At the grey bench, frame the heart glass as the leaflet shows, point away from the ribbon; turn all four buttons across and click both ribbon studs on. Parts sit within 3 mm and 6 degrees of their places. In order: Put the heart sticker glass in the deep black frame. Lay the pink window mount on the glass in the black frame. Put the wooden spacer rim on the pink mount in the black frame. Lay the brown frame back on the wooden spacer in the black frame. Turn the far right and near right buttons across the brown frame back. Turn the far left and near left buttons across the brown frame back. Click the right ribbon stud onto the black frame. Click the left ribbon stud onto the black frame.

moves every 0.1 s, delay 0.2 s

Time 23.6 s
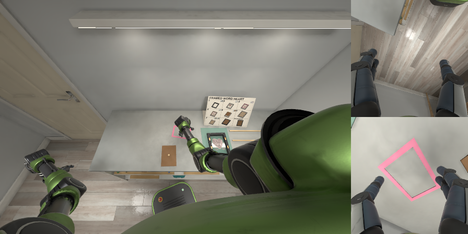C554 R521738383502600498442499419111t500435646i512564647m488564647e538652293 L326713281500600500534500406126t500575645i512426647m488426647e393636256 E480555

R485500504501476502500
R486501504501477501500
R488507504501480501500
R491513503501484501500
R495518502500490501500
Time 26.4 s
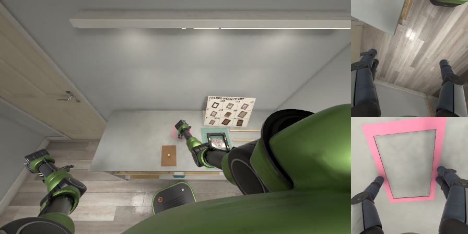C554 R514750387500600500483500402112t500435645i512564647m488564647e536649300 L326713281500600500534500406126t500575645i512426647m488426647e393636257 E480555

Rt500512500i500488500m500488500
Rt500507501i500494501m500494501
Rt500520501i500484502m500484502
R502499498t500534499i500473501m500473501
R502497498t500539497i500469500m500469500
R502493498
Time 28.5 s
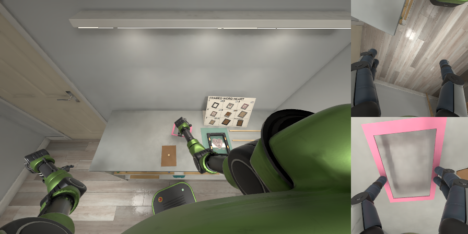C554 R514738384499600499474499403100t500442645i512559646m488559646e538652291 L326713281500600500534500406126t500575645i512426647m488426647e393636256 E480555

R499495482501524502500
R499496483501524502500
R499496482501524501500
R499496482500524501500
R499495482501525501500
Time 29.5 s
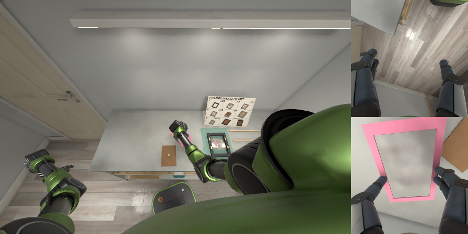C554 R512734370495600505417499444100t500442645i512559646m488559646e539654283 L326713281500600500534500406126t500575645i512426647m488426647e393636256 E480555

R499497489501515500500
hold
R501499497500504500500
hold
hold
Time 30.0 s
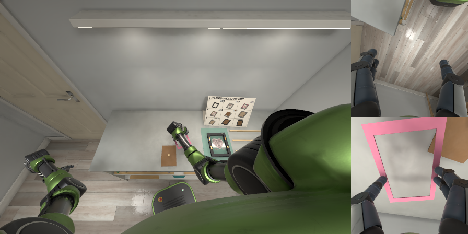C554 R511733366496600508408499462100t500442645i512559646m488559646e539655282 L326713281500600500534500406126t500575645i512426647m488426647e393636256 E480555

hold
B499496495
B497486481
B493472463
B490463450
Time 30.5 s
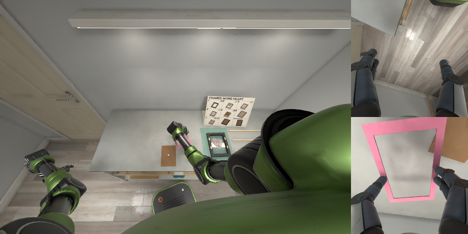C554 R513733366497600508407500462100t500442645i512559646m488559646e541655282 L327713281501600500534500406126t500575645i512426647m488426647e396636257 E480555

B490461447
B492466455
B495479472
B498489485
B499487480
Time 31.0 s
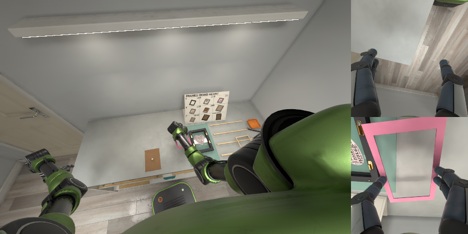C555 R509734364495600507407498462100t500442645i512559646m488559646e534655280 L324711280499600499534500406126t500575645i512426647m488426647e388636254 E480555

B499474464
B497463451
B497460448
B498465455
B499477472
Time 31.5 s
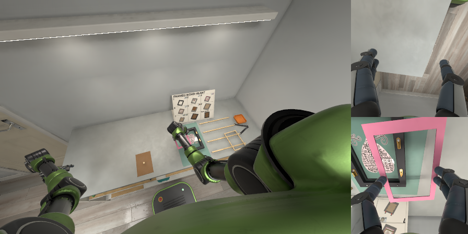C554 R515734366497600507407500462100t500442645i512559646m488559646e543655283 L329713282501600500534500406126t500575645i512426647m488426647e398637257 E480555

hold
hold
hold
hold
hold
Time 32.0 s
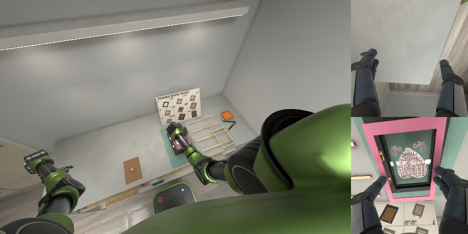C554 R511733366496600508407500462100t500442645i512559646m488559646e539655283 L325713281501600500534500406126t500575645i512426647m488426647e393636257 E480555

hold
hold
hold
hold
hold
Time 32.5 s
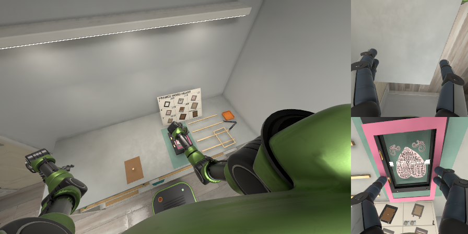C554 R510734365495600507407498462100t500442645i512559646m488559646e537655281 L325712281500600500534500406126t500575645i512426647m488426647e391636255 E480555

hold
hold
R503506501
R504512501
R503515501
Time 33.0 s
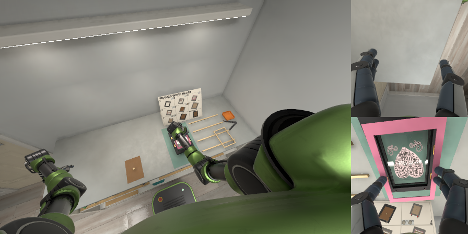C554 R512734366496600508407499462100t500442645i512559646m488559646e539655282 L326713281500600500534500406126t500575645i512426647m488426647e394636257 E480555

R502514501
R501509500
hold
R501501499
hold
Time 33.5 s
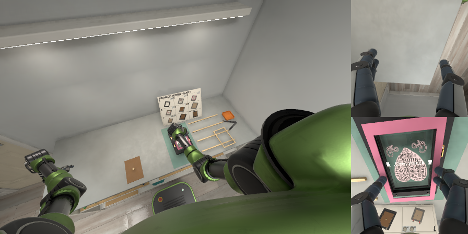C554 R512739366496600507407499462100t500442645i512559646m488559646e538654284 L326713281500600500534500406126t500575645i512426647m488426647e394636256 E480555

hold
hold
R501502499500500502500
R501503499501500504500
R501505498501500505500
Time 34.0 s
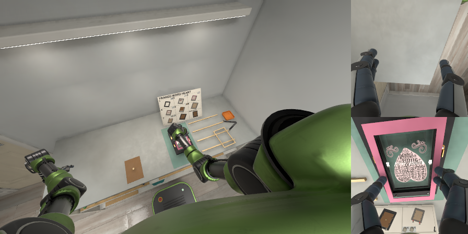C554 R512739366496600507407499462100t500442645i512559646m488559646e538654284 L326713281500600500534500406126t500575645i512426647m488426647e393636256 E480555

R501506498501500505500
R501506498
R501506499
R502504499
R503502499
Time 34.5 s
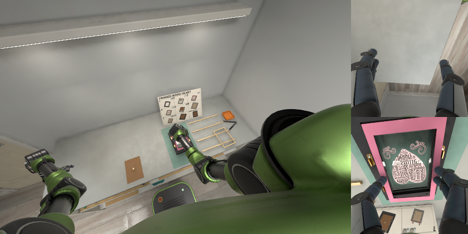C554 R512742365490599508408494462100t500442645i512559646m488559646e539655283 L326712281500600500534500406126t500575645i512426647m488426647e393636256 E480555

R504500499
R504500499
R503501499501500499500
R502502499502500498500
R501502498503500498500
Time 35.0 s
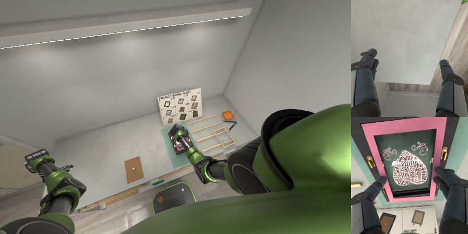C554 R513743365490599509408494462100t500442645i512559646m488559646e539655282 L326713281500600500534500406126t500575645i512426647m488426647e393636256 E480555

R501503498503500498500
R501503498504500499500
R501503498504500500500
Rt500528500i500477501m500477501
Rt500509502i500492502m500492502
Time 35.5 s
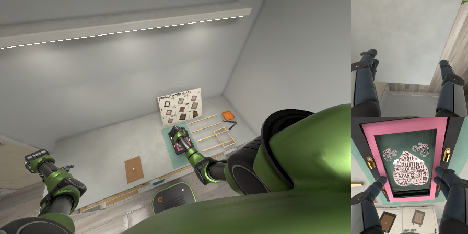C554 R512744365493599513407498462100t500442645i512559646m488559646e539655281 L326713281500600500534500406126t500575645i512426647m488426647e393636256 E480555

Rt500495501i500503501m500503501
Rt500493500i500504500m500504500
Rt500491500i500505500m500505500
Rt500495499i500503499m500503499
Rt500499500
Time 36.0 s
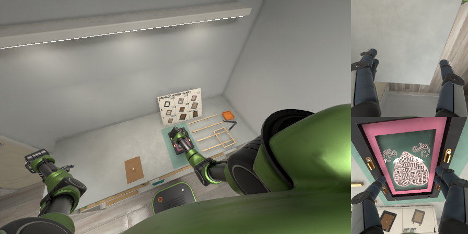C554 R512744365493599514407499462109t500436646i512563647m488562647e540655281 L326713281500600500534500406126t500575645i512426647m488426647e393636256 E480555

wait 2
R501493500
R503487500
R510481500
R520480501499500500500i500499500m500499500
R536484503t500504501i500496501m500496501
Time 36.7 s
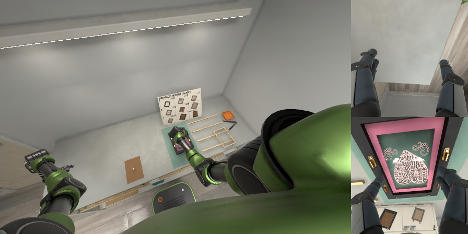C554 R513741365493599514407499462112t500435646i512564646m488564646e541655279 L326713281500600500534500406126t500575645i512426647m488426647e393636256 E480555

R551490504498500499500t500500499i500499500m500499500
R562495505498499498500t500501500
R567498505497499498500
R568498505497500498500
R568498505497500498500
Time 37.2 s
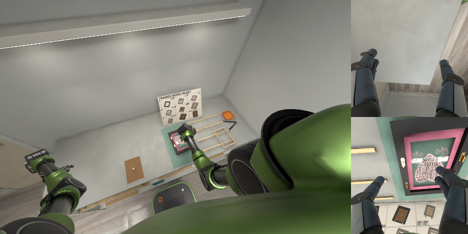C554 R533737367493599511408498462109t500436646i512562646m488562647e545656274 L326713281500600500534500406126t500575645i512426647m488426647e393636256 E480555

R568499505
R569499506498500498500
R569499506498500498500
R569499506497500498500
R569499505497500498500
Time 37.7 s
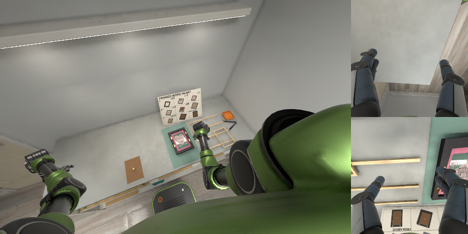C554 R562736369495600507408498462109t500437646i512563646m488562646e548656275 L326713281500600500534500406126t500575645i512426647m488426647e393636257 E480555

R569498506497500498500
R569498505497500498500
R568498506498500498500
R568499505498500498500
R565501505498500498500
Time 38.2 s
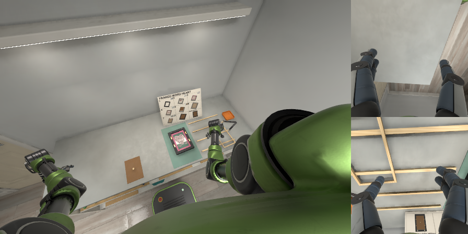C554 R591736372497600503408498461109t500437646i512563646m488563646e553655284 L326712281500600500534500406126t500575645i512426647m488426647e393636256 E480555

R556506504498500498500
R543512503
R525517501499500499500
R512517500
R504512499
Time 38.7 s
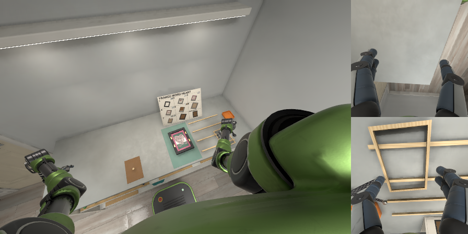C554 R613739373498600500408498461109t500437646i512563646m488563646e562651294 L326712281500600500534500406126t500575645i512426647m488426647e393636256 E480555

hold
hold
hold
hold
hold
R500504499
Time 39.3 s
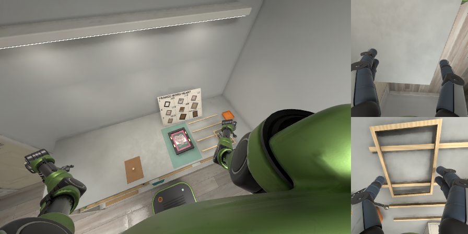C554 R614742373499600500408499461109t500437646i512563646m488563646e564650296 L326712281500600500534500406126t500575645i512426647m488426647e393636256 E480555

R500508499
R500511499
R500511499
R500510499
R500509499
hold
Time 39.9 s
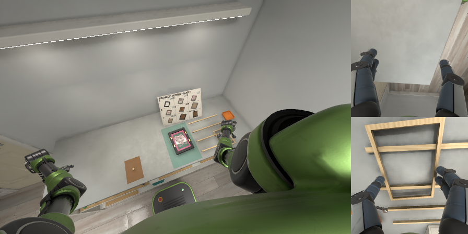C554 R614746373499600500408499461109t500437646i512563646m488563646e565649299 L326712281500600500534500406126t500575645i512426647m488426647e393636256 E480555

hold
Rt500508500i500491500m500491500
Rt500512500i500488500m500488500
Rt500506501i500494501m500495501
R501504498t500519502i500484502m500484502
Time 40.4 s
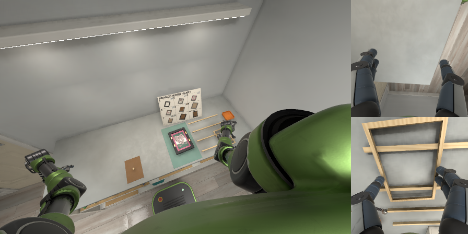C554 R614747374499600500408499461105t500438645i512560646m488560646e565648300 L326713282500600500534500406126t500575645i512426647m488426647e393636257 E480555

R501503498t500532500i500474502m500474502
R501500498t500537498i500470501m500470501
R501497498
R501493498m500470500
R501489498
R500487498
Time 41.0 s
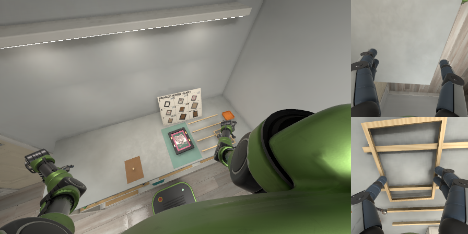C554 R614747373499600500408499461100t500442646i512559647m488559647e564649298 L326712281500600500534500406126t500575645i512426647m488426647e393636256 E480555

R500489499
hold
hold
hold
hold
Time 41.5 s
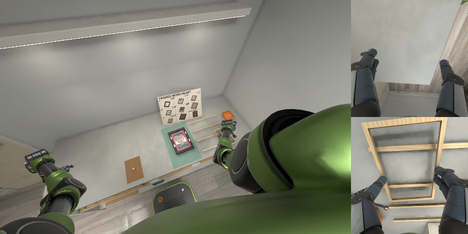C554 R614743373499600500408499461100t500442646i512559647m488559647e564650297 L326712281500600500534500406126t500575645i512426647m488426647e393636256 E480555

R497494499
R491489498
R477486497500500501500
R462486496500500502500
R446490495499500503500
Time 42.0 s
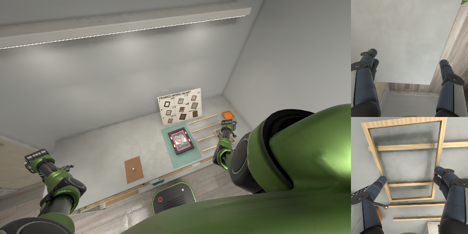C554 R612741373499600500408499461100t500442646i512559647m488559647e561651294 L326712281500600500534500406126t500575645i512426647m488426647e393636256 E480555

R437493495499500503500
R433495494
R431496494500499503500
R431497494
R431497494
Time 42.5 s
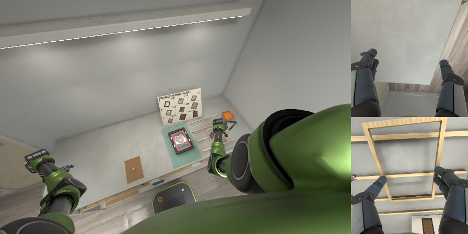C554 R588737372496600499408496461100t500442646i512559647m488559647e553654285 L326712281500600500534500406126t500575645i512426647m488426647e393636256 E480555

R431497494
R431497495
R431497495
R431497495501501501500
R431496494
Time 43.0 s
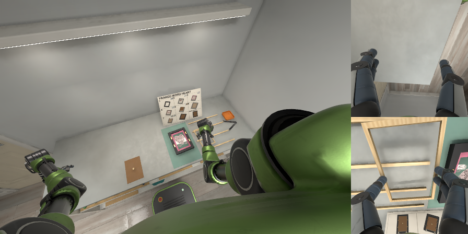C554 R558736370495600499408495461100t500442646i512559647m488559647e547656280 L326712281500600500534500406126t500575645i512426647m488426647e393636256 E480555

R431496494502501500500
R431496495
R432498495502500499500
R439503496502500499500
R450508496
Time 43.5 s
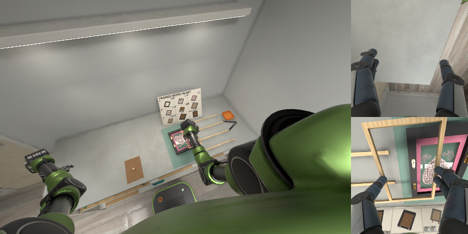C554 R529734367496600502408497462100t500442646i512559647m488559647e542655281 L326713281500600500534500406126t500575645i512426647m488426647e393636256 E480555

R468512497501500500500
R483512498
R494509499
hold
hold
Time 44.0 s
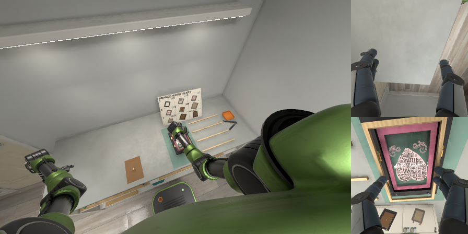C554 R512738366497600504408499462100t500442646i512559647m488559647e537654286 L326713281500600500534500406126t500575645i512426647m488426647e394636256 E480555

hold
hold
R501503499500500502500
R501505499500500503500
R501507498500500504500
R501507498500500504500
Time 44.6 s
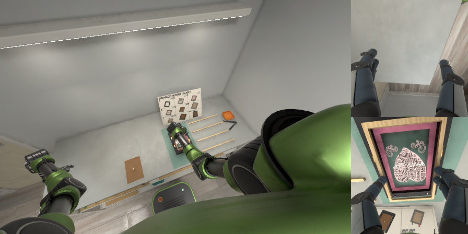C554 R511739366496600504408498462100t500442646i512559647m488559647e537654286 L326713281500600500534500406126t500575645i512426647m488426647e393636256 E480555

R501507498
R501507499
R502504499
R503502499
R504500499
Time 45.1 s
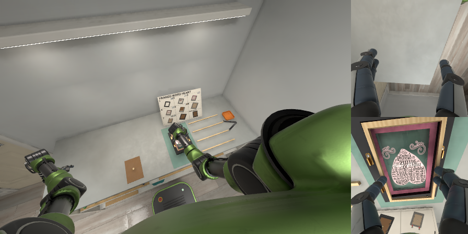C554 R511743366492600504408494462100t500442646i512559647m488559647e537654286 L326713281500600500534500406126t500575645i512426647m488426647e393636256 E480555

R504500498
R503501498501500499500
R502503498502500498500
R501504499503500497500
R500504499503500498500t500536498
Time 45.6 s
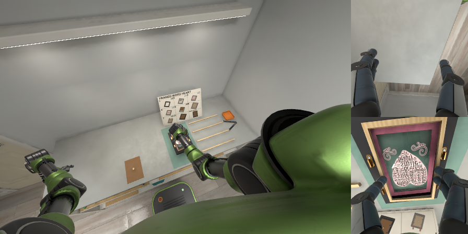C554 R512743365493600504408495462100t500442646i512559647m488559647e537654286 L326713281500600500534500406126t500575645i512426647m488426647e393636256 E480555

R500503499t500526500i500478501m500478501
Rt500508502i500493502m500493502
R502500499501500500500t500495500i500503500m500503500
Rt500493500i500505500m500505500
Rt500492499m500506499
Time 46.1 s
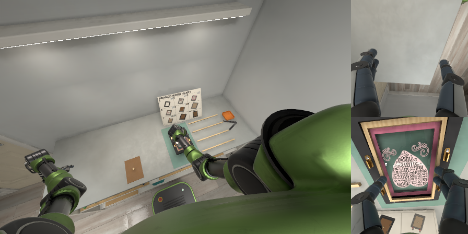C554 R512745365495600507408498461100t500442646i512559647m488559647e537654285 L326713281500600500534500406126t500575645i512426647m488426647e393636256 E480555

Rt500496499m500503499
Rt500499500i500501500
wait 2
E509500
E531500
E559500
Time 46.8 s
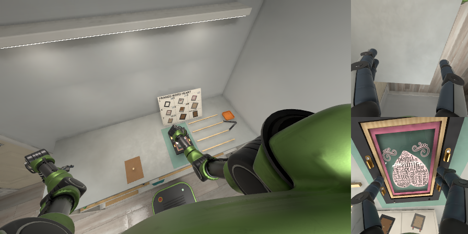C554 R512745365495600508408498462112t500435646i512564647m488563646e537654285 L326713281500600500534500406126t500575645i512426647m488426647e393636256 E480555

E576500
E572500
hold
hold
hold
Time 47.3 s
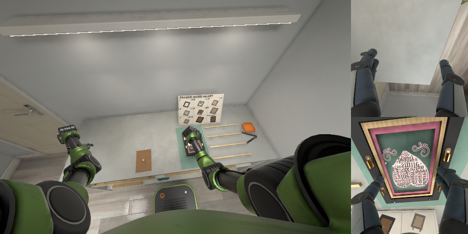C554 R549745356498600509401498490112t500435646i512564647m488563646e550654272 L347713330500600500505500400126t500575645i512426647m488426647e404636286 E497555

hold
hold
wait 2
R500496499 L508501498500503500500t500494500i500506500m500506500
R500492499 L516503497500507500500t500492501i500504501m500504501
R501486499 L530507496500514500500t500490503i500507502m500507502
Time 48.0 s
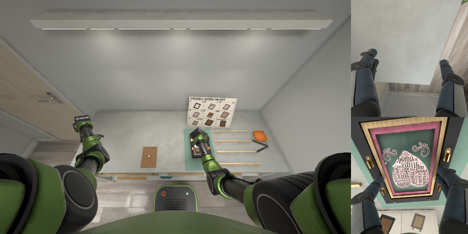C554 R555745353498600509400498495112t500435646i512564647m488563646e552654269 L352713338500600500500500400126t500575645i512426647m488426647e407637291 E500555

R501482499 L540509495500519500500t500499500i500502500m500502500
R502482499 L548511494501522500500t500498499i500503499m500503499
R501486498 L550512494501523500500t500500498
R501492499 L551513494500524500500t500498499i500503499m500503499
L550513494500524500500t500492501i500507501m500507501
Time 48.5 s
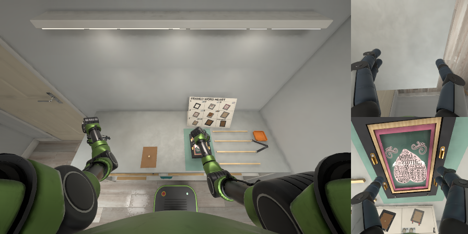C554 R555739353498600509400498495112t500435646i512564647m488563646e552654266 L366716336500600500477500403116t500567646i512434647m488434647e421646282 E500555

L550514494500524500500t500478503i500517503m500517503
L550513494501524500500t500496501i500503501m500503501
L551513494500524500500t500506499i500496499m500496499
L551513493500524500500
L550513493500524500500t500507498
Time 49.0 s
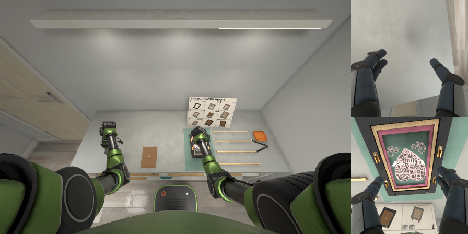C554 R555738353498600509400498495112t500435646i512564647m488563646e552655266 L387722334500600500444500417093t500554648i512444649m488444649e434653270 E500555

L550514493501524499500t500503499
R500499499 L550513494501524499500
L550513494501524499500
L550513495500524500500
L550514494500524500500
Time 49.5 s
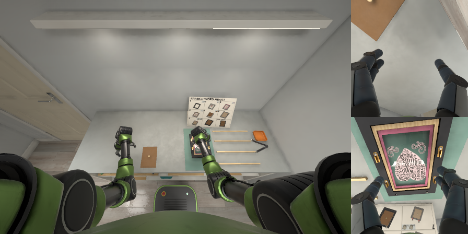C554 R555737354498600509400498495112t500435646i512564647m488563646e552655267 L408728332500600500419500442110t500564646i512437647m488437647e442656258 E500555

L550514494500524499500
L549513494501523499500
L549513494501523499500
L547514494501523499500
L541519495500520499500
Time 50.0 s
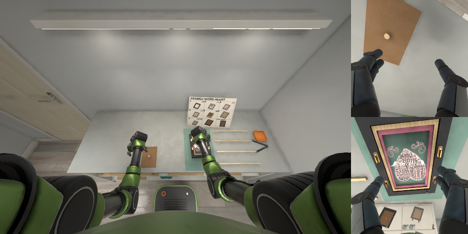C554 R555737354498600509400498495112t500435646i512564647m488563646e552655267 L429734330500600500404500473110t500564646i512437647m488437647e445657250 E500555

L532522496500515499500
L519523497500509499500
L509521498
L503514499
hold
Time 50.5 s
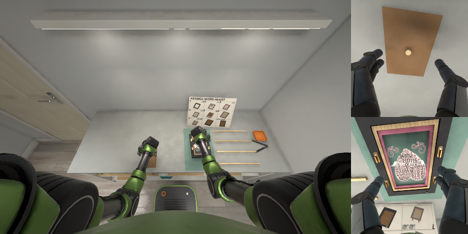C554 R555737354498600509400498495112t500435646i512564647m488563646e552655267 L444743328500600500400500497110t500564646i512437647m488437647e445657250 E500555

hold
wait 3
L500499499
L500499498
hold
hold
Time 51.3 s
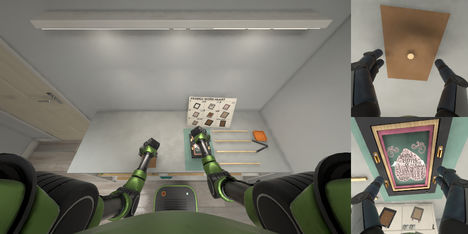C554 R555737354498600509400498495112t500435646i512564647m488563646e552655267 L444745328501600500400501498110t500564646i512437647m488437647e445657250 E500555

L500499499
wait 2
L500504500500501500500
L499508500
L499511501
L499512500
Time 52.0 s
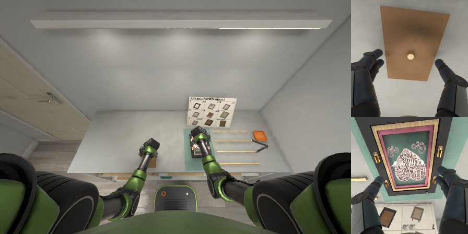C554 R555737354498600509400498495112t500435646i512564647m488563646e552655267 L444746328501600500400501498110t500564646i512437647m488437647e445657250 E500555

L500512500
L500510499
L500506500
L500504499
Lt500492500i500508500m500508500
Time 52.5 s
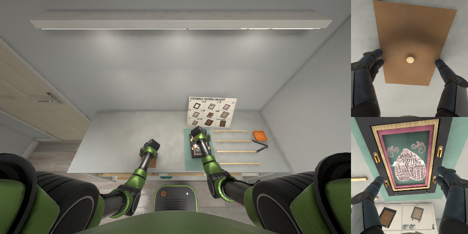C554 R555737354498600509400498495112t500435646i512564647m488563646e552655267 L444750329501600500400501498111t500565646i512437647m488437647e445656253 E500555

Lt500488500i500512500m500512500
Lt500487500i500512500m500512500
Lt500491501i500506501m500506501
L500502498t500477501i500517501m500517501
R500499499 L500499498t500464499i500528501m500528501
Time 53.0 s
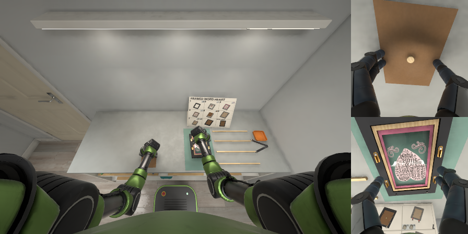C554 R555737354498600509400498495112t500435646i512564647m488563646e551654267 L444750329501600500400501499100t500559645i512442646m488442646e445656253 E500555

L500496498t500460497i500531500m500531500
L500492498
L500488499
L500487499
L500489499
hold
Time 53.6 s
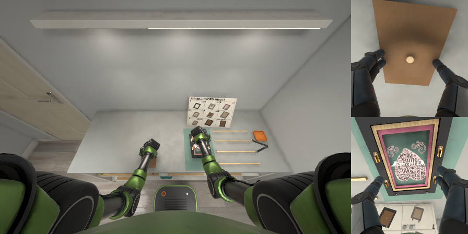C554 R555737354498600509400498495112t500435646i512564647m488563646e552655266 L444747328501600500400501499100t500559645i512441646m488441646e445657251 E500555

hold
hold
L500493500
L501486500
L506478505500497500500
L513476512500493500500
